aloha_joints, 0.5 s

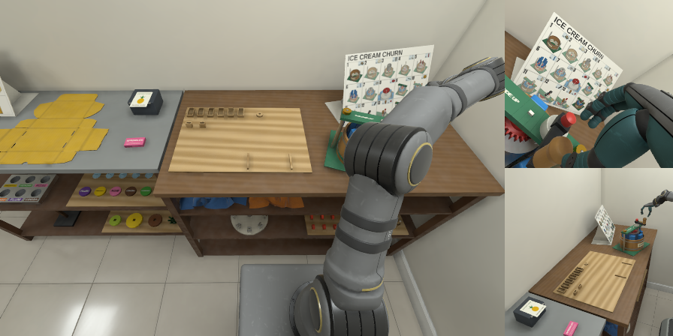R joints -1 33 -59 77 62 49 -49, 536 -315 1146, 16 -7 -98, 92 -36 17, 42, tips 13 12 105, 20 66 106, 5 66 105. Torso joints 577. Base. Head 0 52. Camera 15 158 1543, 61 0 -79, 0 -100 0
[-0.017, 0.582, -1.038, 1.341, 1.082, 0.859, -0.858, 0.52, 0.013, 0.012, 0.105, 0.020, 0.066, 0.106, 0.005, 0.066, 0.105, 0.577, 0.000, 0.000, 0.000, -0.001, 0.909]

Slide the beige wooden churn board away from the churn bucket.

[-0.227, 0.380, -1.134, 1.589, 0.960, 0.757, -0.884, 0.49, 0.013, 0.013, 0.105, 0.020, 0.065, 0.106, 0.005, 0.066, 0.105, 0.577, 0.000, 0.000, 0.000, -0.003, 0.908]
